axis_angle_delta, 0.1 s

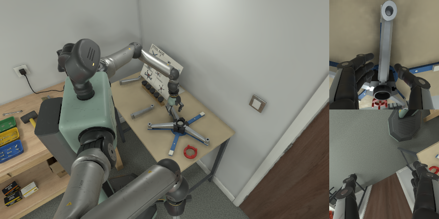R 308 -411 327, 0 0 -100, 10 100 0, 126, tips 0 -75 145, 23 74 147, 0 74 147, -23 74 147. L 516 298 72, 5 -10 -99, 100 6 4, 47, tips 0 33 145, 23 -32 147, 0 -32 147, -23 -31 146. Base. Camera 226 -628 1165, 15 65 -74, 97 -23 -1

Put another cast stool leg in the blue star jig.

right position: 0.0 0.0 0.0
left position: -1.1 1.8 3.9; rotation: 0.28 0.06 0.96 4.0; gripper: 4.7; thumb: 0.0 0.1 0.0; index: 0.0 0.0 0.0; middle: 0.0 0.0 0.0; ring: 0.0 -0.1 0.0
base: 0.0 0.0 0.0
